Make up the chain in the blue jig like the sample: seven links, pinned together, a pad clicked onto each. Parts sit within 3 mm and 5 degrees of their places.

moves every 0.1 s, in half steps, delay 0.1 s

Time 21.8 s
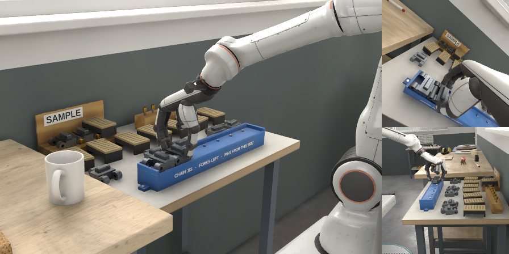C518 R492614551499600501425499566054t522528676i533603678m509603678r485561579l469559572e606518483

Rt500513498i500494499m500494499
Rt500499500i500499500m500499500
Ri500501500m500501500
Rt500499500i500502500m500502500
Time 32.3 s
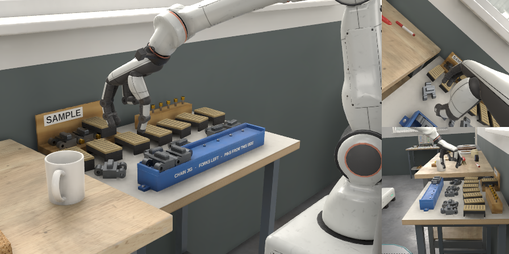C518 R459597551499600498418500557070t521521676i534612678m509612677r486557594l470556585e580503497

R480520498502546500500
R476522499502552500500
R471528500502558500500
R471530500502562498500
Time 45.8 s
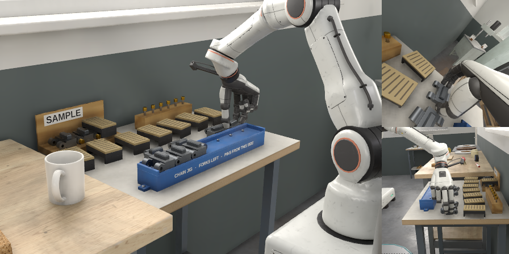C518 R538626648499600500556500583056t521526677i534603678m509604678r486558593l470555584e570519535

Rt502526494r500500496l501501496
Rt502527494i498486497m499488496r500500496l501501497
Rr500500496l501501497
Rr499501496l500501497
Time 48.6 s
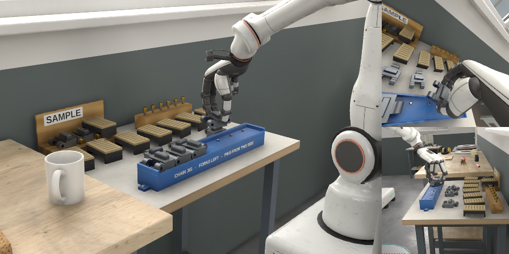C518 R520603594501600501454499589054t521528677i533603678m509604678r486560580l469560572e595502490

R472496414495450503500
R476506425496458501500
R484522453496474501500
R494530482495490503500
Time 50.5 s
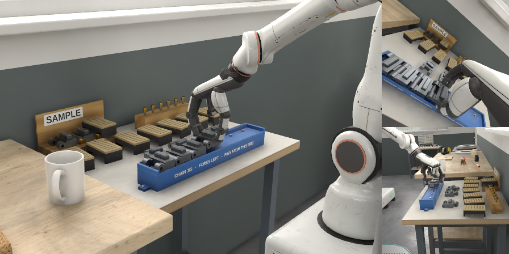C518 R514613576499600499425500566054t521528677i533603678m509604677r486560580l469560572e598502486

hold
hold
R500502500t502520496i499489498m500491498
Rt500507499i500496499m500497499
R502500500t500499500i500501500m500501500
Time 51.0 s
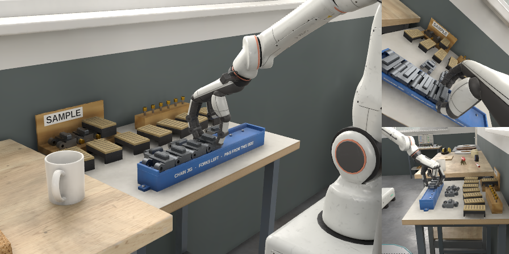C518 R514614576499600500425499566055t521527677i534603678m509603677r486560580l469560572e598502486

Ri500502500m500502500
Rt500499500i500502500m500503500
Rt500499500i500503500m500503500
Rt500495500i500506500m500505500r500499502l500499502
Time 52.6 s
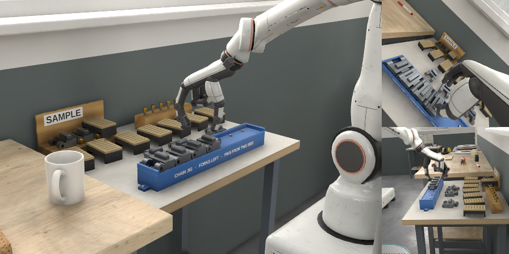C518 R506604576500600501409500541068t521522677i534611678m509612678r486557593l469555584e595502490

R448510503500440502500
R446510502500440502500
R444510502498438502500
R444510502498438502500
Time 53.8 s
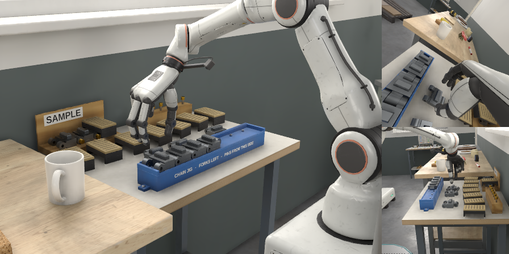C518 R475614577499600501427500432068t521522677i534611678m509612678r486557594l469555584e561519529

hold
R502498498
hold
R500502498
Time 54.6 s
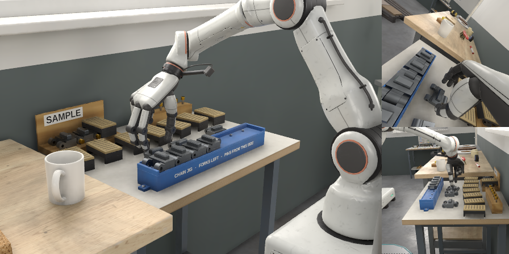C518 R475620577499600500427499432068t521522677i534611678m509612678r486557594l469555584e560520531

R502528498
R502522498
R502510500
hold
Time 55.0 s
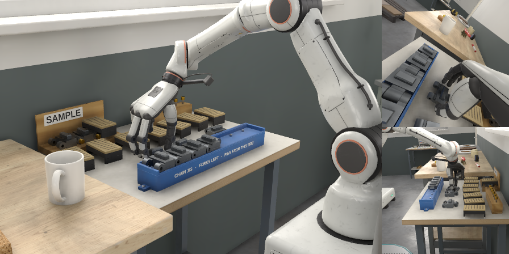C518 R475625577499600499427499432068t521522677i534611678m509612678r486557594l469555584e559521532

hold
R502498498t500504500i500496500m500496500
Rt500505500i500495500m500495500
Rt500505500i500495500m500495500
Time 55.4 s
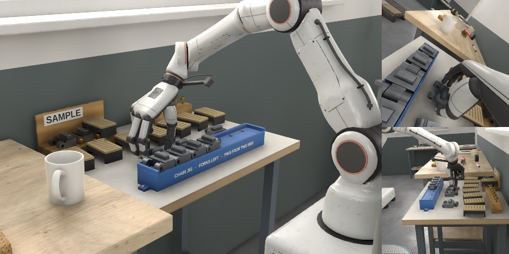C518 R475626577499600500427499432062t521525677i534608678m509608678r486557594l469555584e559521532

Rt500505500i500495500m500495500
Rt500499500i500495500m500495500
Ri500499500m500499500
Rt501508499i500497500m500497499r500500499l501500499
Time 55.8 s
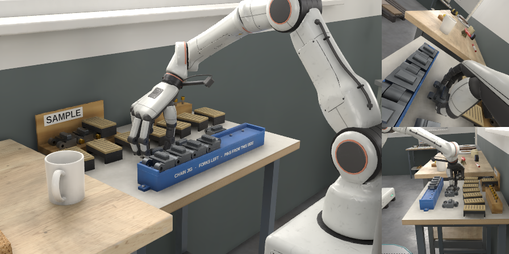C518 R475626577499600500427499432058t521525677i534604678m509604678r486557594l469555584e559521532

Rt502520497i499494499m500494498r500500496l501501497
Rt502528495i499489498m500489497l501501496
Rr500500496l501501496
Rt502526494i499486497m499487496r500500496l501501496
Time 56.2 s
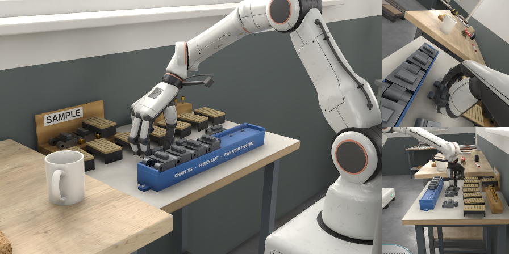C518 R475626577499600500427499432054t521528677i534604678m509604678r486557589l470556580e559521532

Rr500501496
Rr500501496l500501497
Rr500501496l500501497
hold
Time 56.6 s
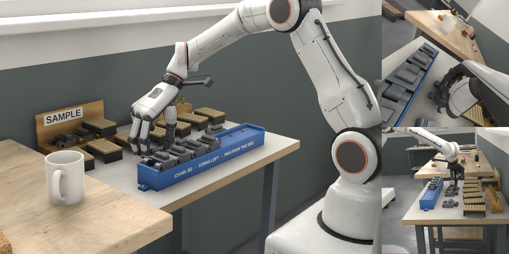C518 R475626577499600500427499432054t521528677i534604678m509604678r486558585l470558576e559521532

Rr500501496l500501497
hold
R502496498
Rr499502499l500501499
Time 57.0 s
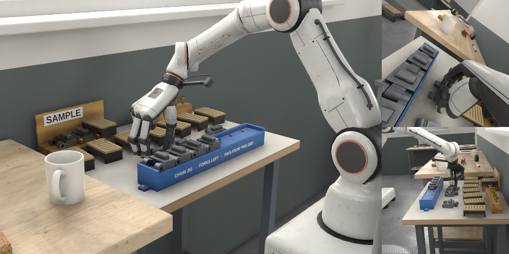C518 R476626577499600500427499432054t521528677i534604678m509604678r486559580l469559573e559521532

hold
hold
R502472500r500502499
R504444501500502500500
R514420503500512500500
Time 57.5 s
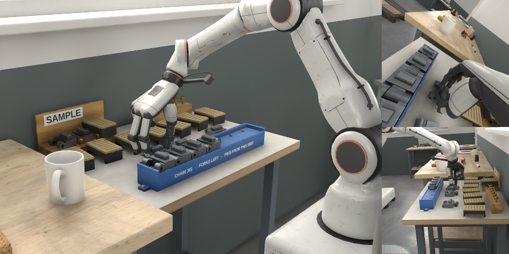C518 R476620577499600500426499432054t521528677i534604678m509604678r486561580l469560572e560520530

R530416505500524500500
R551426509500544500500
R571446514500560500500
R579464515500566500500
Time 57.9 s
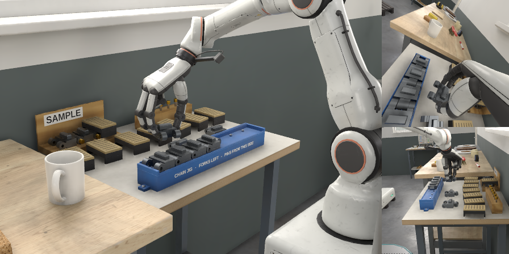C518 R484606579499600500412499453054t521528676i534604678m509604678r486561579l469560572e569513523

R579472513500566500500
R579476513500566500500
R579476513502566498500
R580474516502568498500
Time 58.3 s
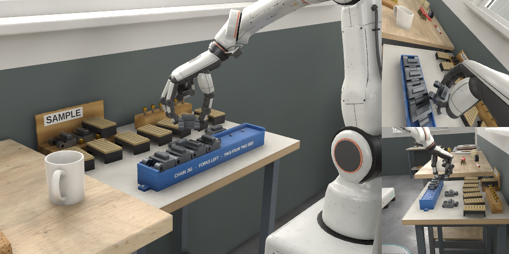C518 R501601582498600499400498503054t521528676i534604678m509604678r486561579l469560572e585504506

R580474516502568498500
R575480515500564498500
R569492513500558498500
R551516509503542497500
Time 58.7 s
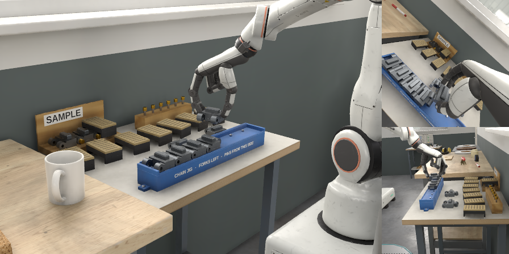C518 R518597585497600499414498551054t521528676i534604678m509604678r486561579l469560572e596502488

R534540505503526497500
R516552503501512496500
R506548501
R500528500
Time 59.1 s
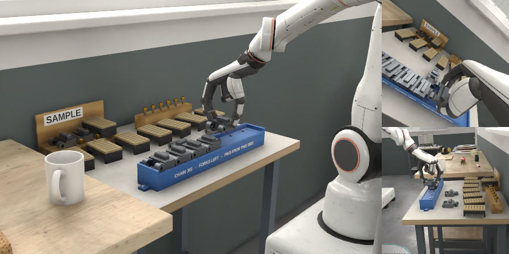C518 R524605587498600500425499566054t521528676i534604678m509604678r486561579l469560572e598502484

hold
hold
hold
hold
hold
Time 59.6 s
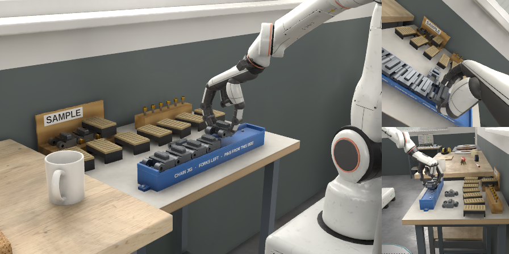C518 R524608587499600500424499565054t521528676i534604678m509604678r486561579l469560572e597502486

R500498500
R500500500
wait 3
R498510500
R498522500502502500500
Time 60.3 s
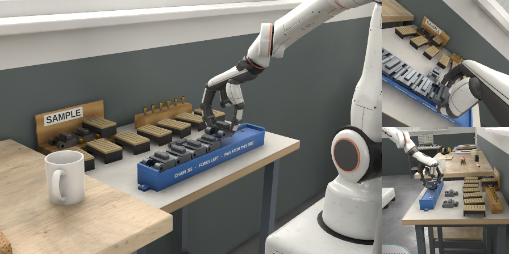C518 R524608587499600500424499565054t521528676i534604678m509604678r486561579l469560572e597502486

R500528500
R502524498
R502514500
R500502500
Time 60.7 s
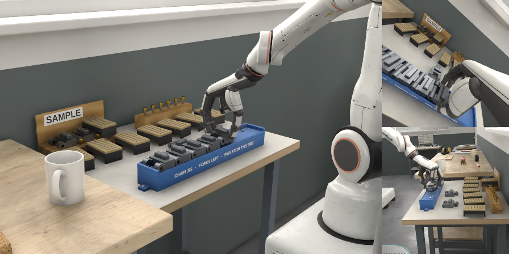C518 R524613587499600501425499566054t521528676i534603678m509604678r486561579l469560572e596502488

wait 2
R500500500t501520496i499490498m500491498
Rt500507499i500497499m500497499
Rt500499500i500501500m500501500
Rt500499500i500502500m500502500
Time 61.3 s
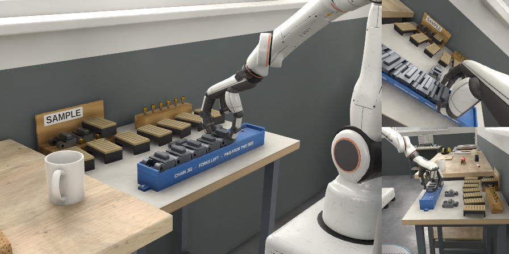C518 R524614587499600501425498566055t521527677i534603678m509603677r486561579l469560572e596502488

Rt500499500i500502500m500502500
Rt500499500i500502500m500502500
Rt500495500i500506500m500505500r500499502l500499502
Rm500505500r500500505l500500504
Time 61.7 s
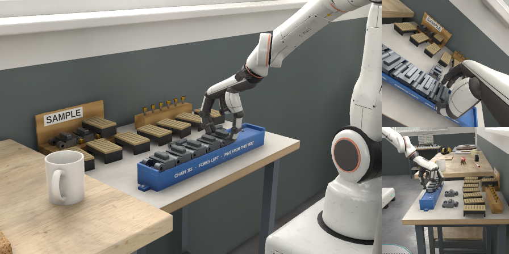C518 R523614587499600501425498566060t521525677i534606678m509606677r486561579l469560572e596502488

Rt500498500r500499506l500498505
Rr500495506l501497508
R502496498r500496506
R500476500500498500500r500499506l501500502
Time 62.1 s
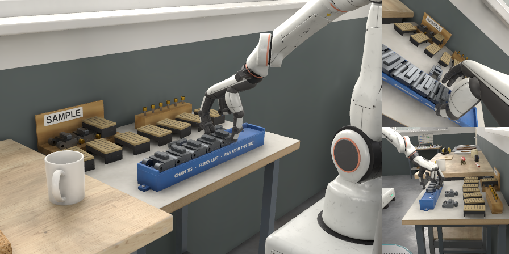C518 R523614587499600501425499566068t521521677i534611678m509611677r486559586l469557579e596502488

R498456502500494500500m500501500r500501505l501500502
R489452506500480500500r500500503
R478462507500464500500r500500502l501499503
R469480511500450500500l500499502
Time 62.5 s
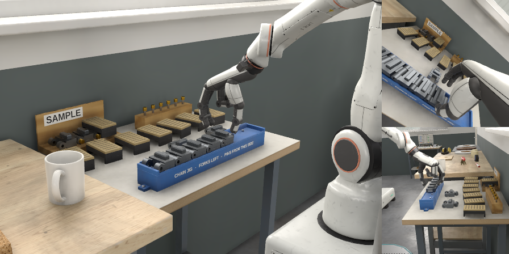C518 R522606588499600502418498557068t521522677i534611678m509612678r486557593l470556583e596502489

R462498512498440500500
R461508512498436500500
R460510514498436500500
R460510514498434502500
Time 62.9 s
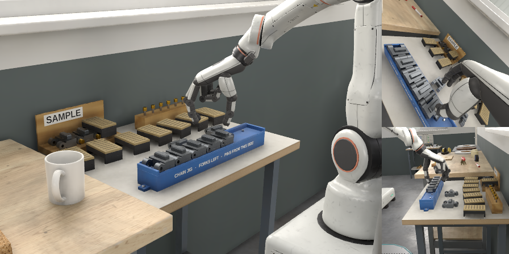C518 R514605590500600502402499521068t521522677i534611678m509612678r486557594l470555585e590503500

R458510513498434502500
R458510513498434502500
R458510513498434500500
R458512513498434500500
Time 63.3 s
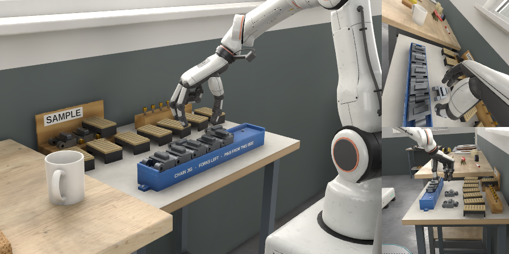C518 R504607593499600501406500466068t521522677i534611678m509612678r486557594l470555585e577511524

R458512513498436500500
R464514513498442500500
R469520510498450500500
R481530504500466500500
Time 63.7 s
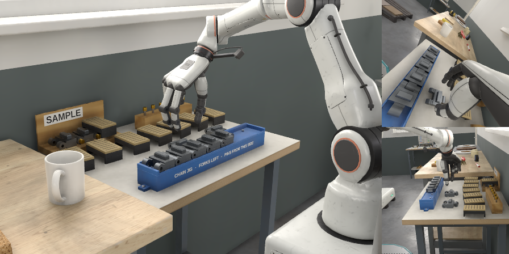C518 R496609596499600501432500427068t521522677i534611678m509612678r486557594l470555585e566523539

R489538502500486500500
R498524500500496500500
R500508498
hold
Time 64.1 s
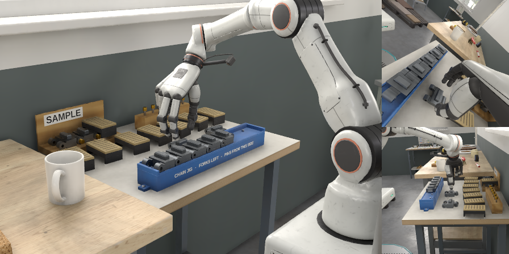C518 R494616597499600501440500420069t521522677i534611678m509612678r486557594l470555585e563526541

hold
R502512498
R502526498498500500500
R502532498
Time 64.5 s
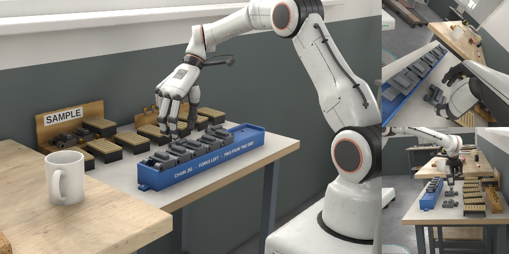C518 R494618596499600501440500420069t521522677i534611678m509612678r486557594l470555585e562527542

R500530498
R502528498
R502526498
R502514498
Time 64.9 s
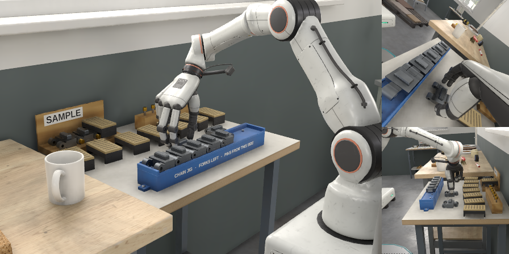C518 R494624596500600500440500420069t521522677i534611678m509612678r486557594l470555585e562528543

hold
hold
Rt501503500i500497500m500498500
Rt501505500i500495500m500496500
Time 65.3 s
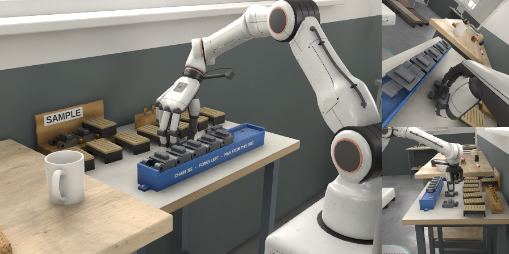C518 R494626596500600500440500420069t521522677i534611678m509612678r486557594l470555585e562529544

Rt500505500m500496500
Rt500504500i500495500m500496500
Rt500504500i500495500m500496500
Rt500499500i499500500m500496500
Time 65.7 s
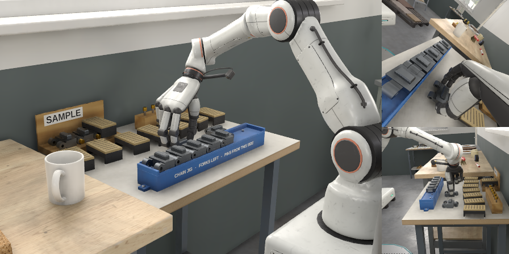C518 R494626596500600500440500420058t521527677i534606678m509607677r486557594l470555585e562528544

Rt500500499i499499500m500501500
Rt501510498i499495499m500497499r500500498l501500498
Rt501520496i499490498m500493498r500500496l501501496
Rt502526495i499487498m500489497r500500496
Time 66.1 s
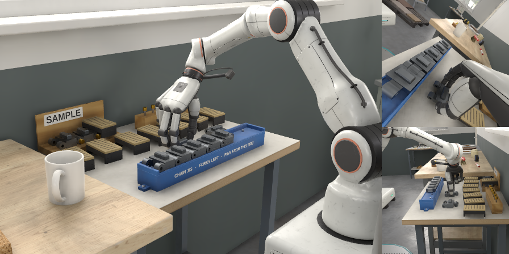C518 R494626596500600500440500420056t521527676i533605678m509605677r486557593l470555584e562528544

R500498498r500500496l501501496
Ri499487498m500489498r500500496l501501497
Rm499489497r500500496l501501497
Rr499501496l500501497
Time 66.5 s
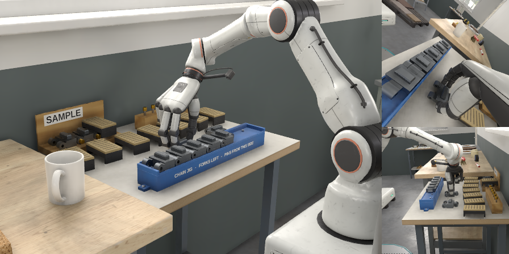C518 R494626596499600500440500420054t521529676i534604678m509604677r486557587l470557579e562529544

hold
R502494498r500501496l500501497
R502474498
R502448500500502502500r500501497l500501497
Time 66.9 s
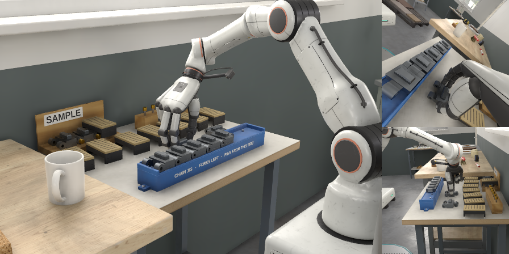C518 R494625596500600500440500420054t521529676i533604678m508604677r486558583l470558575e562528544

R508426502502510502500
R518418500500520500500r499502498
R533428499500536500500
R547446502498552500500
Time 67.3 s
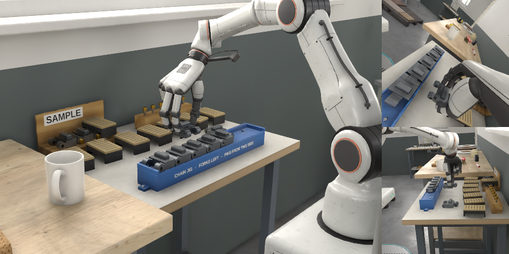C518 R496610597499600500432499427054t521529676i533604678m508604677r486560580l469559573e566523539

R557462502498564500500
R559472503500568500500
R557478500500566500500
R559478501500566500500
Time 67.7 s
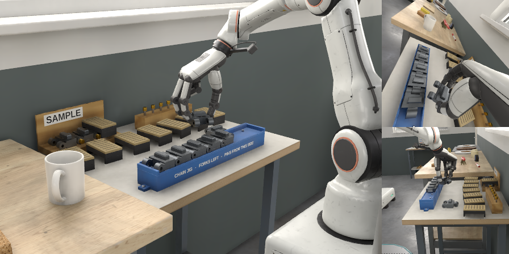C518 R510602597499600499404499473054t521529676i533604678m508604677r486560580l469559573e581509522

R559480503502566500500
R559478503502566498500
R559478501502568498500
R557480500502566498500
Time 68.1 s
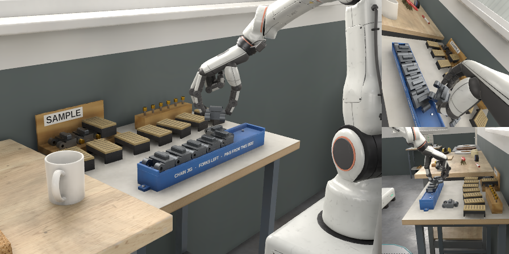C518 R521598598498600499402499518054t521529676i533604678m508604677r486560580l469559573e588504508

R555488502500562498500
R549498503500556498500
R536520502502540498500
R523540499502524498500
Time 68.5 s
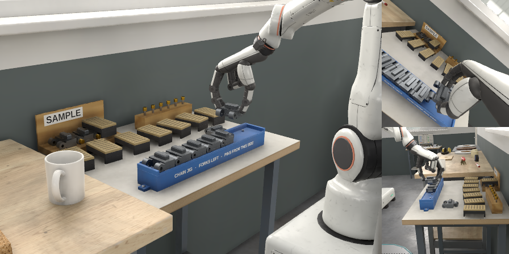C518 R533598599497600499421498562054t521529676i533604678m508604677r486560580l469559573e595502491

R513550499501512496500
R504546501
R500528500502500498500
hold
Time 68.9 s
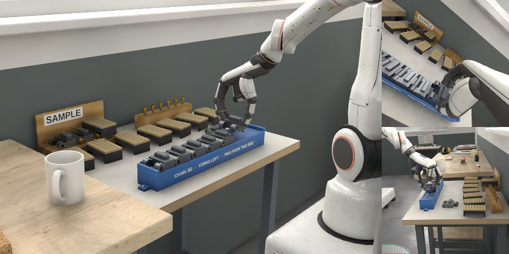C518 R534608599498600499425499566054t521529676i533604678m508604677r486560580l469559573e594502492

hold
hold
R500512500
R500524500
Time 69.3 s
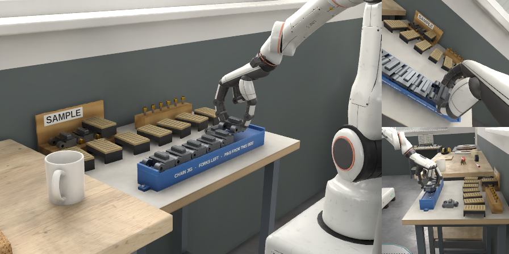C518 R534608599498600500425499566054t521529676i533604678m508604677r486560580l469559573e594502492

R502528498
R502522498
R500512498
hold
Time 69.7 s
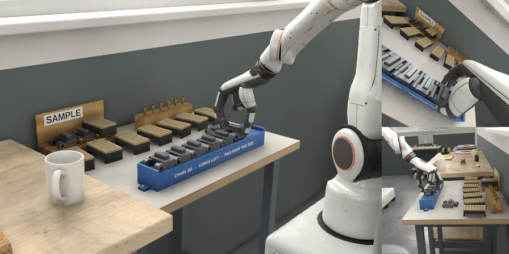C518 R534614599498600500425499566054t521528676i533604678m508604677r486560580l469559573e593502495

hold
R500502500t501512498i499494499m500495499
Rt500499500i500499500m500499500
Ri500501500m500501500
Rt500499500i500502500m500502500
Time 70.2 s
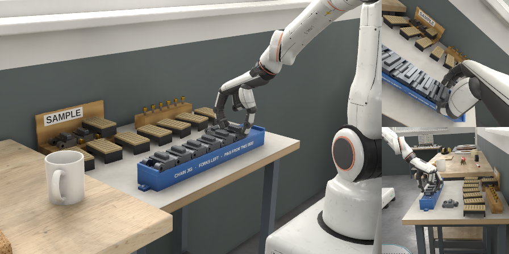C518 R534614599498600500425498566056t522527676i533604678m508604677r486560580l469559573e593502495

Ri500503500m500504501
Rt500498500i500503500m500504501
Rt500496500i500505500m500508501r500499502l501498503
Rr500498509l501496505
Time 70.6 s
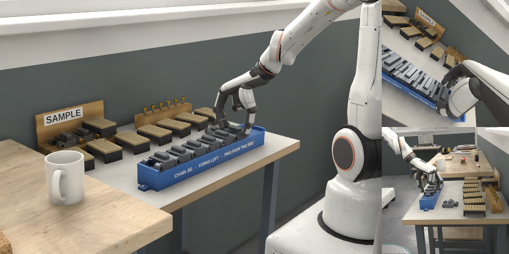C518 R534614599498600500425499566060t521525676i533607678m508606677r486560580l469559573e593502495

Rt500498500m501503500l501498507
Rr500499504l500499505
R502486500m500499500r500500503
R502466500500498500500r500500503l500500502
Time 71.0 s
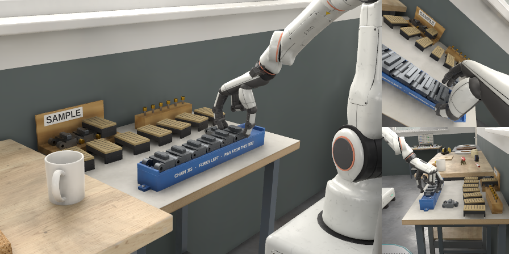C518 R534614599499600500425499566068t521522676i533611678m509612677r486558588l469556580e593502495

R498454508500488500500i500501500r500500503l501500502
R494454519500476500500r500500503l501500502
R489470530500462500500m500501500l501500503
R485488540500448500500r500499502
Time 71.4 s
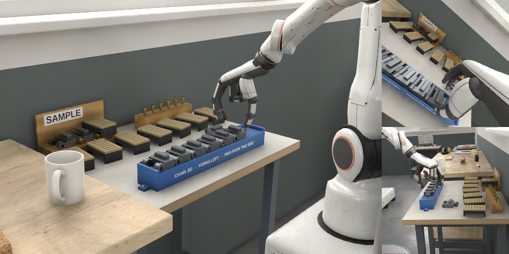C518 R533605602499600501417499556069t521521676i533611678m509611677r486558592l470556583e592502498

R484502546498440500500
R485508550498438500500
R485510548500438502500
R483510548500438502500
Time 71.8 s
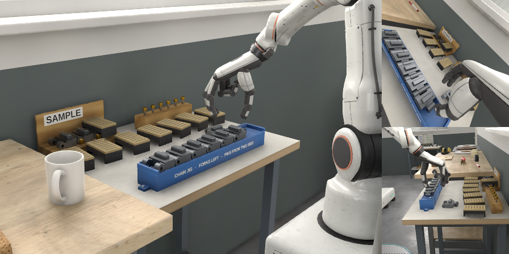C518 R530605610500600500402500519069t521521676i533611678m509612677r486557594l470556584e588506515

R483510548500440500500
R483510548498440500500
R484510546498440500500
R484510544500442500500
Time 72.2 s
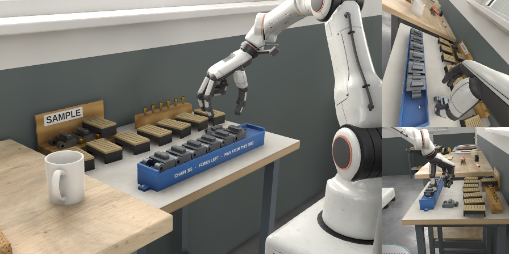C518 R526607622499600500406499466069t521521676i533612678m509612677r486557594l470556584e581522544

R485512540500446500500
R486516536500452500500
R488524528500462498500
R493532515500480498500
